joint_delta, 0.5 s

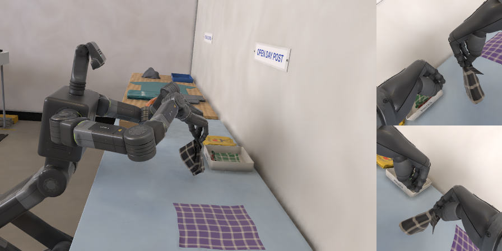R joints 102 35 -77 106 61 -69 59, 568 -44 212, 17 20 -96, 93 28 23, 0, tips 14 41 124, 22 50 125, 3 51 126, -13 47 122, -27 49 109. L joints 78 24 -43 106 45 -90 44, 568 52 213, 18 -20 -96, -94 26 -23, 0, tips 12 -44 122, 24 -50 125, 3 -52 126, -13 -51 122, -28 -53 109. Torso joints 201. Base. Camera 352 -1455 674, 11 95 -28, 99 -9 10

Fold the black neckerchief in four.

R500500500500500500500501t505531484i497482491m501490495r500501500l500500500 Lt500501499i499501500m501502499r500500500l500500500
